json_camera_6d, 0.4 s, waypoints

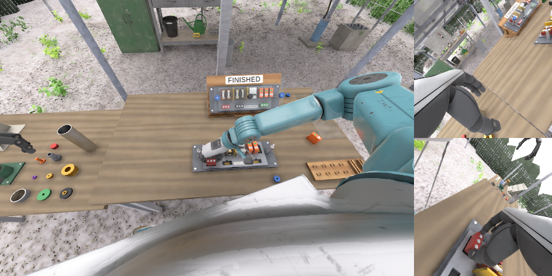R 16 92 581, -2 51 86, -100 4 -5, 22, tips 18 20 124, 18 71 126, 7 45 63. L -487 64 345, 0 54 84, -21 82 -53, 66, tips 15 -6 124, 21 -88 125, 4 -87 125. Base. Head -18 57. Camera 588, 0 -55 -84
{"right": {"position": [0.016, 0.092, 0.581], "rotation": [0.059, 0.856, -0.513, -0.998, 0.039, -0.050], "gripper": 0.022, "thumb": [0.018, 0.020, 0.124], "index": [0.018, 0.071, 0.126], "middle": [0.007, 0.045, 0.063]}, "left": {"position": [-0.487, 0.064, 0.345], "rotation": [0.978, 0.175, -0.114, -0.209, 0.823, -0.528], "gripper": 0.066, "thumb": [0.015, -0.006, 0.124], "index": [0.021, -0.088, 0.125], "middle": [0.004, -0.087, 0.125]}, "base": [0.000, 0.000, 0.000], "head": [-0.313, 0.993]}

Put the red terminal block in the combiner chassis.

{"right": {"position": [0.016, 0.098, 0.589], "rotation": [0.068, 0.854, -0.516, -0.997, 0.046, -0.055], "gripper": 0.007, "thumb": [0.021, 0.056, 0.112], "index": [0.020, 0.036, 0.112], "middle": [0.007, 0.045, 0.063]}, "left": {"position": [-0.487, 0.064, 0.345], "rotation": [0.978, 0.175, -0.115, -0.209, 0.823, -0.528], "gripper": 0.066, "thumb": [0.015, -0.006, 0.124], "index": [0.021, -0.088, 0.125], "middle": [0.004, -0.087, 0.125]}, "base": [0.000, 0.000, 0.000], "head": [-0.312, 0.993]}
